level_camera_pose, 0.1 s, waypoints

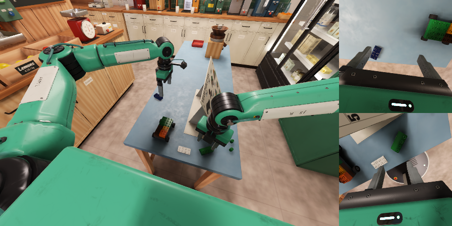R 153 439 209, 0 100 0, 80 1 -60, 52. L -23 401 522, 0 100 0, -35 0 -94, 110. Base. Head 17 50. Camera 573, 0 77 64, 100 0 0
R538610302500600500580501440052 L494600380500600500465500406110 B500500500 E500500

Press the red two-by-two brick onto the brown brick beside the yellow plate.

R552609303500600499575499434052 L494600381500600500465500406110 B500501500 E496499
